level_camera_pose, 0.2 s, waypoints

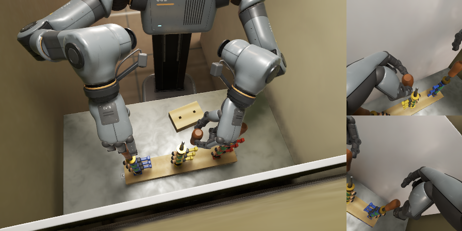R -93 492 158, -2 100 -1, 25 0 -97, 36, tips 17 10 124, 27 82 126, 6 44 75, -13 40 66. L 94 530 180, -53 85 3, -12 -11 99, 13, tips 17 -25 124, 25 -64 125, 6 -45 64, -14 -43 56. Camera 949, 4 91 41, 100 -4 0
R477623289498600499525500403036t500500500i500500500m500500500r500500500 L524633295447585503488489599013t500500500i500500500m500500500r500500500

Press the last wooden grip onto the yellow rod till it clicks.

R477623289498600500525500403037m500500499 L524633295447585503488489599000t503485497i499515495
